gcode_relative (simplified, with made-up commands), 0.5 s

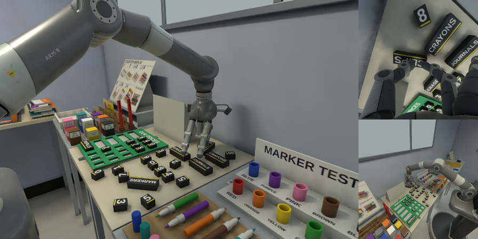R 745 72 896, 0 0 -100, -93 -36 0, 16, tips 0 -20 175, 30 125 157, 0 19 178, -30 124 157. Base. Camera 152 -437 1253, 64 70 -32, 73 -68 -3

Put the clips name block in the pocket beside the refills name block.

G91 G1 X8.3 Y1.5 Z18.4 A-0.4 B1.3 C25.8 S48.2
M100 (thumb) 0.0 -11.5 0.1
M100 (middle) 0.0 10.1 -0.1
